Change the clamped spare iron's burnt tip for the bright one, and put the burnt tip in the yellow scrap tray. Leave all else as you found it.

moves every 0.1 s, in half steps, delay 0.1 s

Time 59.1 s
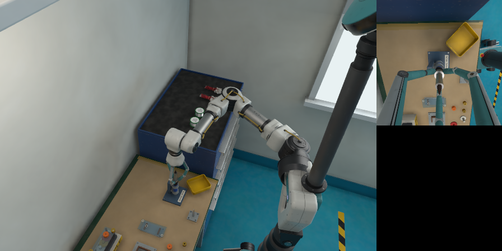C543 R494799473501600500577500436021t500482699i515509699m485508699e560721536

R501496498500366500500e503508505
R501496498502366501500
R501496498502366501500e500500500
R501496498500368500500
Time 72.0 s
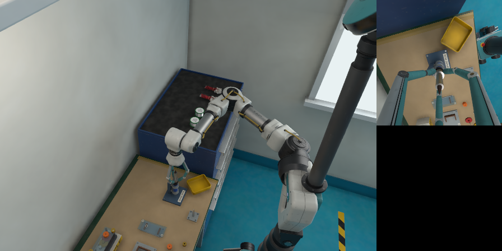C543 R494798473501600500559500420021t500483699i514509699m485508699e561720536

R503496497500370500500i485490494m517492493
R501496498500370500500e502504501
R503496497500370500500
R503496497500370500500
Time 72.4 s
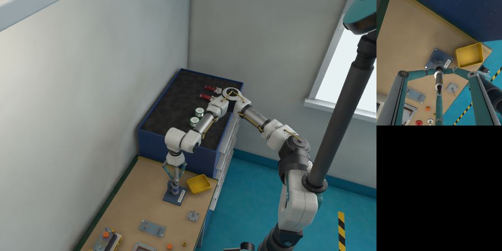C543 R494798473501600500599499485021t500483699i515508699m485509699e560721536

R503498497499370502500
R501496498499372502500e505508507
R501496498499378502500
R501496498500414500500
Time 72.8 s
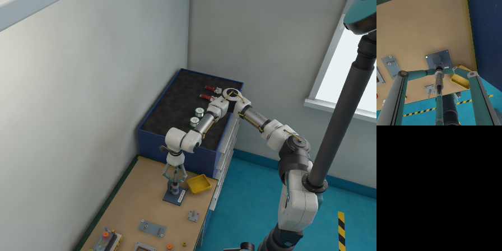C543 R494798473500600500582500557021t500483699i515508699m485509699e561723537

hold
R503496497500486500500
hold
hold
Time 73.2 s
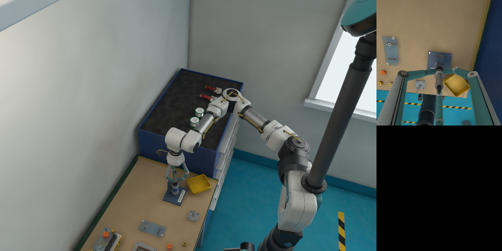C543 R494798473500600500569500573021t500483699i515508699m485509699e561723537

Rt500509498i488494496m513493496
R503496497502502501500t500503499i496498499m504498499
R501496498502504501500t500499500i501500500m499500500
R501498498500512500500t500499500i501501500m499501500
R501498498500546500500t500498500i501501500m498501500e501492498
R501498498500586500500t500498500i502501500
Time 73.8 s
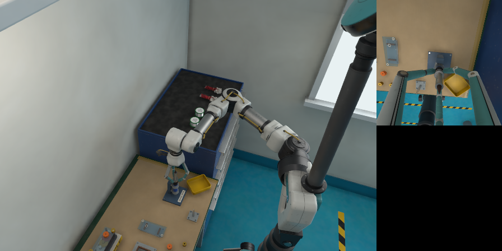C543 R494798473500600500572500569025t500481699i517509700m484510700e561723537

R503496497500614500500t500497500i502501500m498501500
R503498497500626500500
R501498498501628498500i501501500e498496499
R501498498501628498500i501501500m499500500
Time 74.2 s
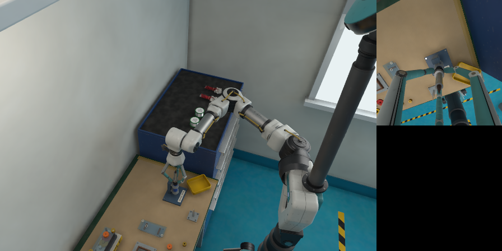C543 R494798473500600500599500510030t500478699i518510700m482511700e561722537

R503496497500628500500t500499500
R503498497502630501500m499500500e502496501
R501498498502630501500
R500498497500630500500
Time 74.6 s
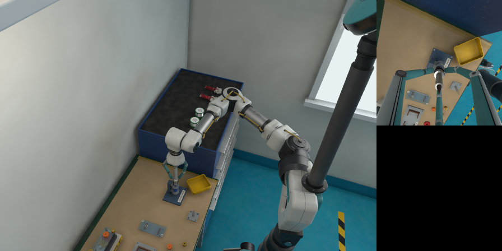C543 R495798473500600500578500438032t500477699i519511700m481511700e561721537

R501496496500628500500e503496503
R503496497500628500500
R503498497500628500500e501488498
R501498498500630500500
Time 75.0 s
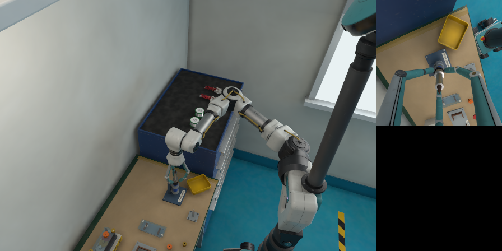C543 R494798473500600500513500401032t500477699i519511700m481511700e561720537

R501498498500630500500
R501498498500630500500
R501498498500630500500e503498503
R501496498500630500500
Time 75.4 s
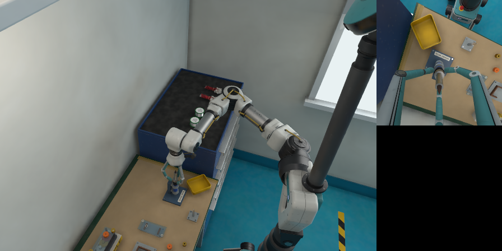C543 R494798473500600500439500421032t500477699i519511700m481511700e561719537

R503496497500628500500e501488498
R503498497500628500500
R503498497500628500500
R503500497500630500500e502498501
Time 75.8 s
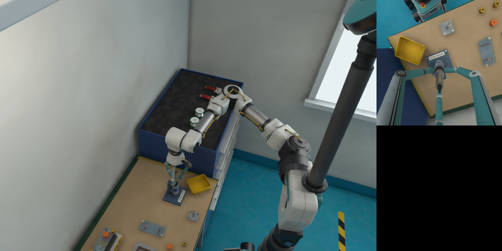C543 R494798473500600500401500486032t500477699i519511700m481511700e561717536

R501498498500630500500
R500498497500630500500t500503500i497498500m503499500e500488497
R500496497500628500500t500505500i495497500m505497500
R503496497500622500500t500505500
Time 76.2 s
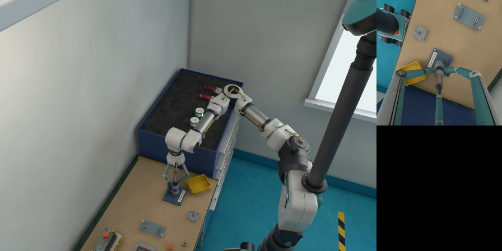C543 R494798473500600500420500560029t500479699i518510700m482511700e561715536

R503498497500584500500t500505500i495497500m504497500
R501498498t500505500i499500500m500499500
Rt500503499i494498498m505497498
R501498498502494501500t500507497i488495496m511493496
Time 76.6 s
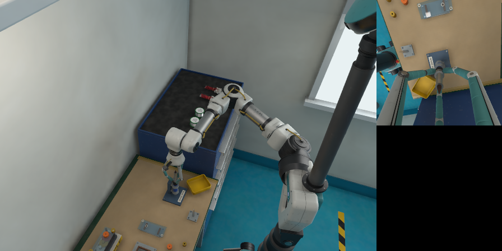C543 R494798473500600500455500589023t500483700i516508700m484510700e561715536

R501498498500456500500t500512495i482491493m516489493
R501498498500414500500m516490494e500504503
R501498498500384500500
R501496498500374500500m517492494
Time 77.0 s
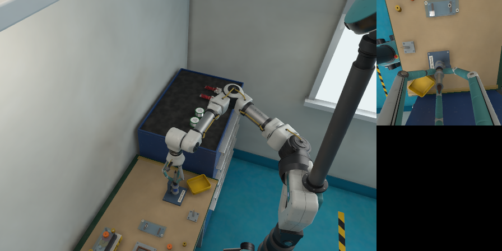C543 R494798473500600500430500571021t500483699i514509699m485508699e561716536

R501496498500372500500i485490494e502506501
R503496500500370500500
R501496498500370500500
R501498498500370500500
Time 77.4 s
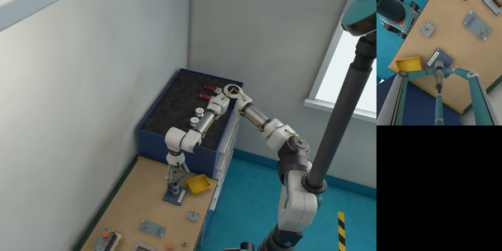C543 R494798473500600500400500502021t500483699i515508699m485508699e561717536

R501498498500370500500e500512503
R501496498500370500500
R501496498500372500500e500502500
R501496498500372500500
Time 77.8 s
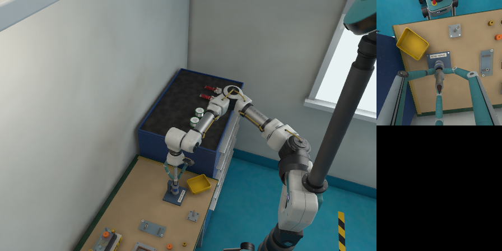C543 R494798473500600500427500431021t500483699i515508699m485508699e561719536

R501496498500372500500
R503498497500370500500
R501498498500370500500e502508504
R503496497500370500500i485490494m517493494
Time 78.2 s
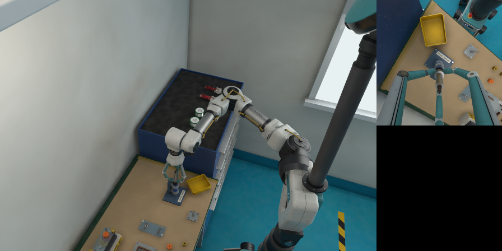C543 R494798473501600500496500400021t500483699i515508699m485508699e561720536

R503496497500370500500
R503496497500370500500e502504501
R503496497500370500500
R503496497500372500500
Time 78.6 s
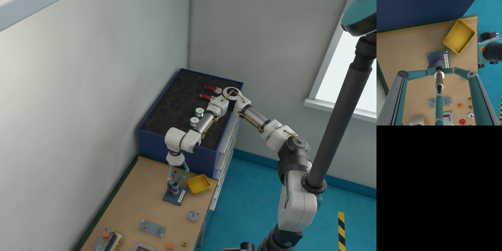C543 R494798473500600500567500426021t500483699i515508699m485509699e561720537

R503498497500372500500e500504500
R503496497500370500500
R503496497500370500500
R503498497500370500500
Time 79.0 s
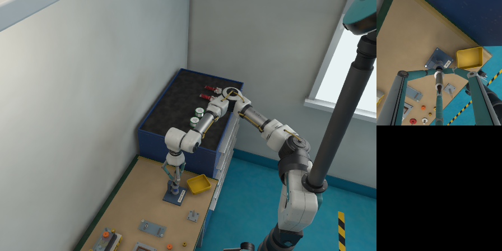C543 R494798473500600500600500494021t500483699i515508699m485509699e560721536

R501498498499372502500e503504503
R503496497499378502500
R503496497500414500500
R503498497500454500500
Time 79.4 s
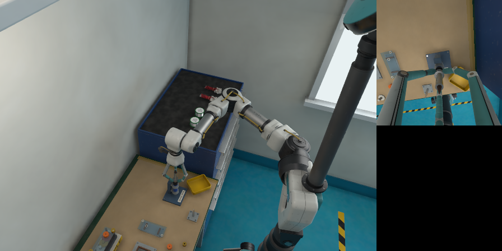C543 R494798473500600500577500564021t500483699i515508699m485509699e561722537

hold
hold
hold
R501494498500502500500t500509498i488493496m513494496
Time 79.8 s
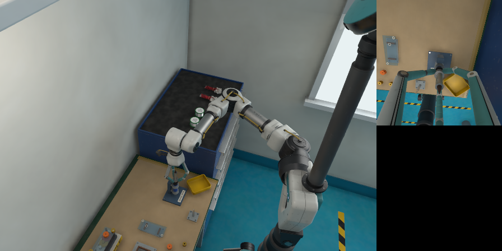C543 R494798473500600500569500573021t500483699i515508699m486509699e561722537

Rt500503499i496497499m504498499
R501494498500504500500t500499500i501500500m499500500
R501494498502510501500t500499500i501501500m499501500
R503494497502546501500t500499500i501501500m499501500
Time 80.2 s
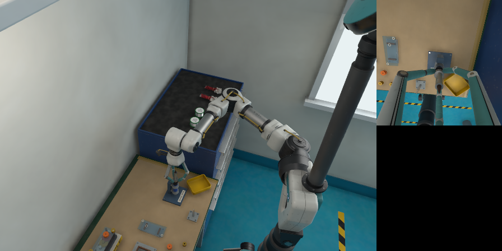C543 R494798473500600500571500571024t500481699i517508700m484510700e561722537

R503496497500586500500t500498500i502501500m498501500
R503498497500616500500t500497500i502502500m498501500e502496501
R501498498500626500500
R501498498500628500500t500499500i502502500m498501500
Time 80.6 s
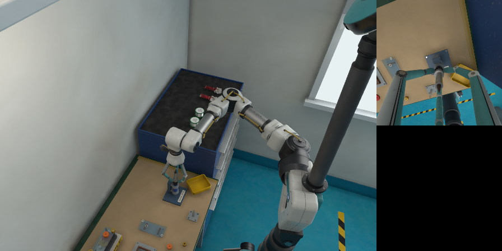C543 R494797473500600500598500520030t500478699i519510700m482511700e561721537

R501496498500628500500e502498501
R501498498500628500500t500499500
R501498498501630498500e502494501
R501498496501630498500
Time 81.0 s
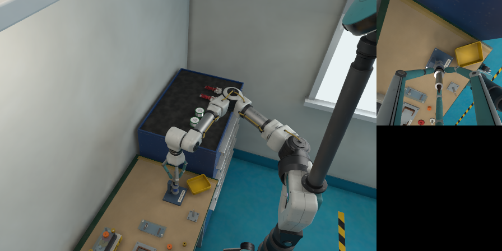C543 R494797473500600500584500446033t500477699i520511700m480512700e561721537

R503498497501630498500e500490497
R503498497500628500500
R501496498502628501500
R503500497500628500500e502496501
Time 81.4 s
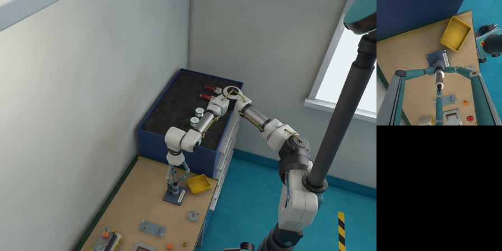C543 R495797473500600500522500402033t500477699i520511700m480512700e561719537

R500498497500630500500
R500498497500630500500
R501494498500630500500e503496503
R503496497500628500500
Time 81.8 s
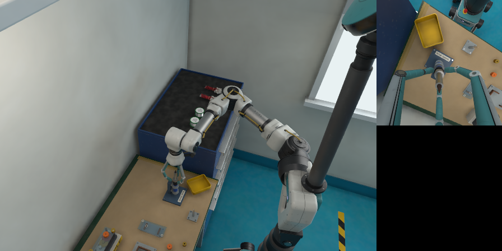C543 R494797473500600500447500415033t500477699i520511700m480512700e561718536

R503498497500628500500e501490498
R501498498500628500500
R503496497500630500500
R503500497500630500500
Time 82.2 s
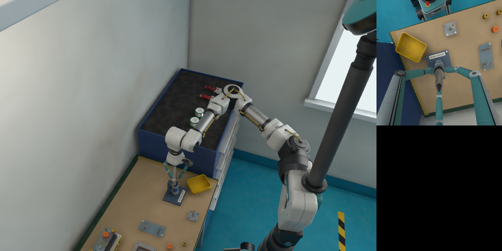C543 R495797473500600499403500476033t500477699i520511700m480512700e561717536

R501498498501630498500e502496501
R501498498501628498500
R501496498500628500500t500502500i496498499m503498499e501488498
R501496498500628500500t500504500i494497499m505497499
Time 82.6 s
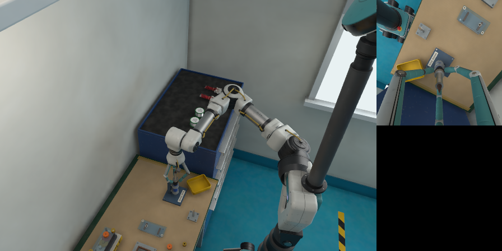C543 R494797473500600500414500551032t500477699i520511700m481511700e561716536

R501498498502622501500m505497500
R503498497502586501500t500504500i496498500m504498500
Rt500500501i500501500m499500500
R503498497500512500500t500504499i494498498m505496498
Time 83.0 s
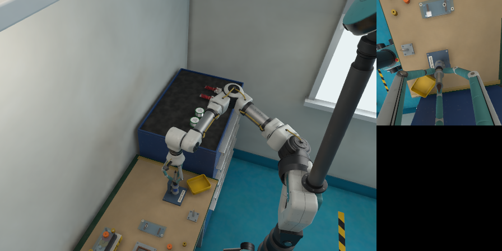C543 R494797473500600500454500589024t500481700i516509700m484510700e561715536

R503498497500492500500t500508497i489494496m511492496
R501498498500454500500i488494496m511493496e502500501
R501496498500414500500t500508497i488493496m511493496
R503496497500384500500t500508498i489493496m511495496
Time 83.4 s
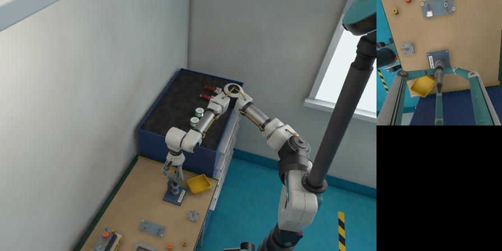C543 R494797473500600500436500577022t500482699i515509699m485508699e561715536

R503496497500374500500e503512505
R503496497500372500500m512495496
R501496498500370500500e500504500
R501496498500370500500
